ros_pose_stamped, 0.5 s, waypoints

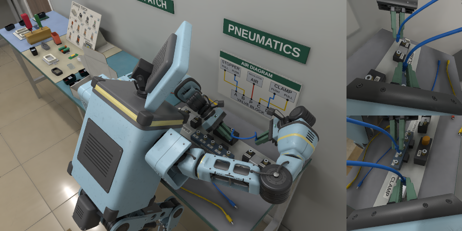R 428 -371 132, -33 55 -77, 86 50 -1, 11. L 367 -264 130, 15 -80 -58, -98 -20 1, 11. Base. Camera -321 -729 1035, 46 56 -69, 73 -68 -7
right_pose: {position: {x: 0.4281, y: -0.3706, z: 0.1322}, orientation: {x: -0.469, y: -0.814, z: -0.167, w: 0.299}}
right_gripper: {position: 0.0114}
left_pose: {position: {x: 0.3666, y: -0.2640, z: 0.1297}, orientation: {x: 0.690, y: -0.561, z: 0.350, w: 0.294}}
left_gripper: {position: 0.0114}
base: {forward: 0.0000, left: 0.0000, turn_left: 0.000}

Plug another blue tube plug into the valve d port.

right_pose: {position: {x: 0.4143, y: -0.3599, z: 0.1153}, orientation: {x: -0.451, y: -0.784, z: -0.208, w: 0.373}}
right_gripper: {position: 0.0000}
left_pose: {position: {x: 0.3398, y: -0.2754, z: 0.1022}, orientation: {x: 0.668, y: -0.511, z: 0.426, w: 0.333}}
left_gripper: {position: 0.0001}
base: {forward: 0.0000, left: 0.0001, turn_left: 0.000}
